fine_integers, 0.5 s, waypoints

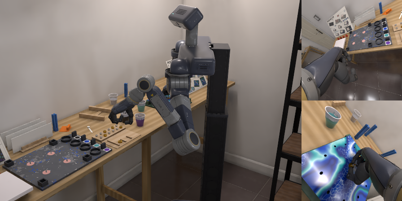R 180 -575 41, 0 0 -100, 99 -15 0, 6, tips 17 31 107, 18 61 108, 6 44 68, -10 42 60, -22 40 54. L 322 380 274, 0 0 -100, -100 0 0, 15, tips 17 -26 107, 17 -68 108, 6 -44 74, -10 -40 66, -21 -39 60. Base. Camera 24 1741 934, 11 -92 -36, -99 -12 0
18033,-57465,4055,-23784,-20475,-17,620,1745,3099,10694,1824,6086,10787,646,4352,6774,-992,4164,5996,-2178,4049,5431,32180,37972,27387,22232,-22167,28,1505,1749,-2588,10660,1709,-6830,10755,626,-4357,7385,-952,-4002,6576,-2088,-3876,5972,0,0,0

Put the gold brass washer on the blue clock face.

18013,-57475,3734,-23793,-20482,-7,418,1746,3198,10694,1824,5986,10787,645,4352,6785,-996,4166,5996,-2149,4049,5441,32174,37971,27389,22230,-22166,32,1514,1739,-2560,10664,1706,-6829,10754,626,-4377,7333,-956,-3992,6574,-2059,-3880,5973,-6,-3,0
